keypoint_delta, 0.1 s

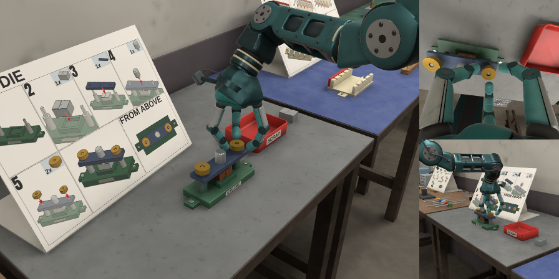R 57 467 769, 0 100 0, 87 0 50, 42, tips 0 -29 152, 25 15 152, -25 15 152. Base. Camera 549, 0 52 86, 100 0 0

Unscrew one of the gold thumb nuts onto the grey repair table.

R501502499487500526513500474t500501500i500500500m500500500 B500500500
